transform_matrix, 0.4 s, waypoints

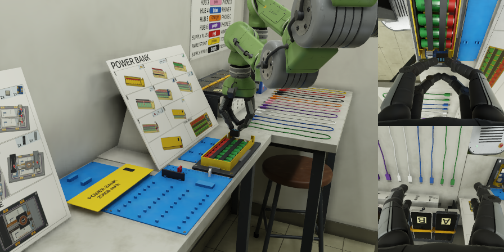R 328 -514 144, 0 0 -100, 0 100 0, 126, tips 18 -74 147, 18 74 147, -18 74 147, -18 -75 146. L 333 -284 62, 0 -11 -99, 99 -10 1, 10, tips 19 14 146, 18 -13 145, -18 -4 146, -18 7 146. Base. Camera 127 829 420, 29 -90 -31, -95 -32 3
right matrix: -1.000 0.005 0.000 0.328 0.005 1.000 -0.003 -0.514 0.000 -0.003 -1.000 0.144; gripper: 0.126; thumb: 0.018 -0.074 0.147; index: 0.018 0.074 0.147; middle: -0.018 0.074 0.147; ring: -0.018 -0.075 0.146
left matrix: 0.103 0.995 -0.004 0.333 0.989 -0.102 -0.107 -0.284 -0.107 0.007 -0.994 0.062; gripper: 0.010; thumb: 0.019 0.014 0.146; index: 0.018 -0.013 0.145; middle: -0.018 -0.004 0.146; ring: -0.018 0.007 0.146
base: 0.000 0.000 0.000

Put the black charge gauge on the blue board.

right ring: -0.018 -0.074 0.146
left matrix: 0.104 0.995 0.003 0.333 0.989 -0.103 -0.109 -0.285 -0.108 0.015 -0.994 0.044; gripper: 0.000; thumb: 0.019 0.007 0.143; index: 0.018 -0.004 0.142; middle: -0.018 0.008 0.140; ring: -0.018 -0.005 0.140
